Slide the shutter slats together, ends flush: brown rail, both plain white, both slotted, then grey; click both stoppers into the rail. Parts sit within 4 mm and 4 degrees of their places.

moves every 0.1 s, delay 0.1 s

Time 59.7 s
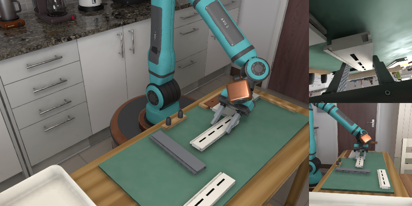C533 R552652442445565447569500428048

R500501501
hold
hold
R500499502500500499500
R502499503
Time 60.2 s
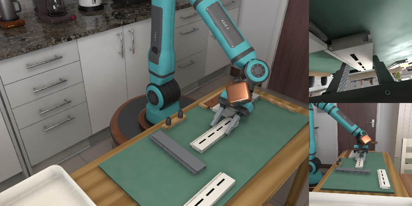C533 R552653442445565447569500428048

R503500504501500499500
R504500505
R504499505
R504499506
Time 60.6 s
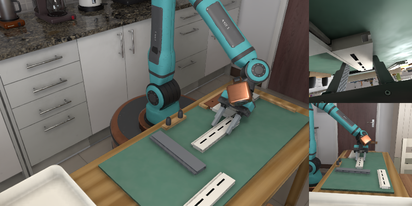C533 R553653443446566448569500428048

R503499505
R502499503
hold
hold
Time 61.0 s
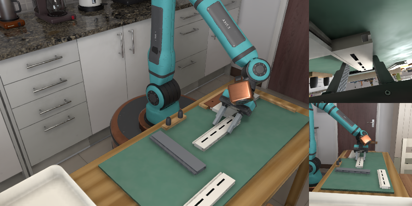C533 R554653444446566448569500428048

hold
R505498507
R511498512
R517498518
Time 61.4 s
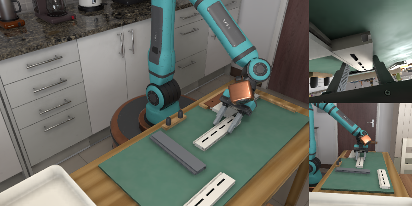C533 R556653446446566448569500428048

R519499520
R518499518
R514499515500501500514
R508499509
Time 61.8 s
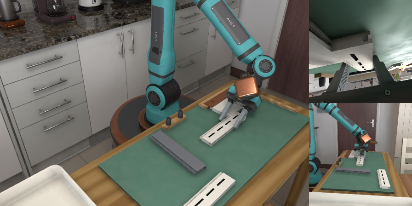C533 R562653451446566448570500428049

hold
hold
R499498500
R497494498
R493489495500499500500
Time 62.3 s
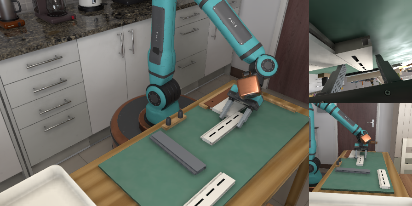C533 R563653453446566448569500427062

R483485486
R473485476
R465489466
R462494461500500500460
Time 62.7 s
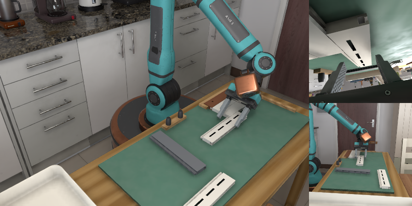C533 R559649448446566448569500428062

R460497460499500500460
R459498460499500500467
R462498465
R467500470
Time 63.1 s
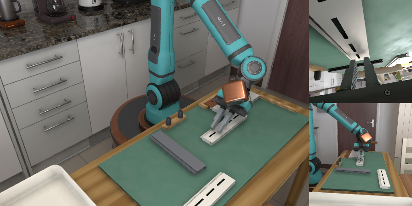C533 R546648434446567448569500428014

R476506479
R484512486
R493513495
R500510501
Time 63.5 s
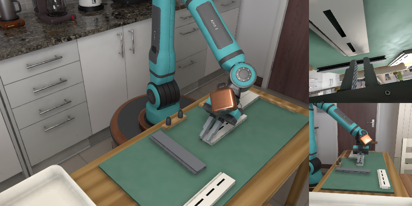C533 R536650426446566448569500428014

R506505507
R512502512
R520500520
R527500527
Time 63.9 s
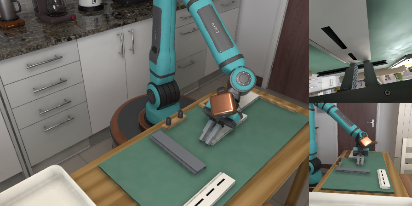C533 R538653427446566448569500428014

R533500534
R536500537
R538500539
R539500538
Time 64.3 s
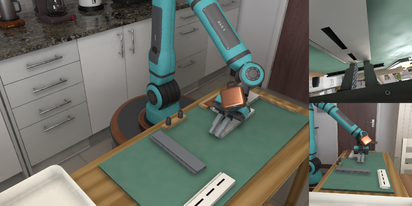C533 R548653437446566448569500428014

R536500535
R532500532
R525500526
R519500520
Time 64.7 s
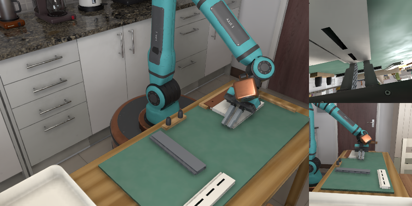C533 R561653449446566447569500428014

R512500513
R507500508
hold
hold
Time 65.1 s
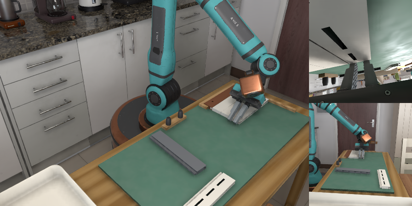C533 R566653454446566448569500428014

R498496500
R495492496
R492486489
R489482481
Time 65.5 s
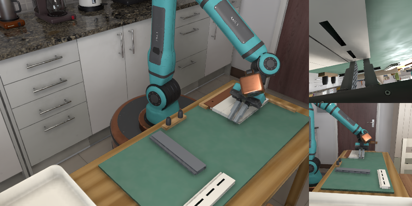C533 R566651453446566448569500428014

R485476467
R480473455499500500540
R476474445499500501540
R475479442499500501540
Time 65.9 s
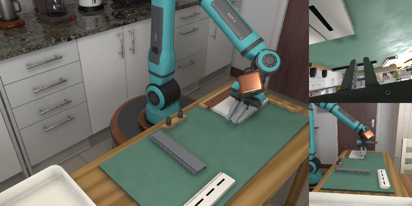C533 R560644441446566448569500428025

R474486440499500501532
R474492440
R474496440
R475498440
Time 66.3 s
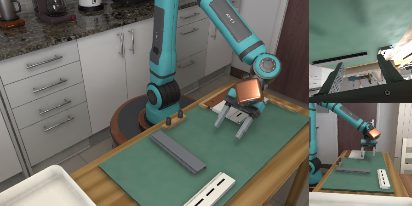C533 R551640418445566448569500428067

R475499441498499501500
R475499440
R474500441
R474502441
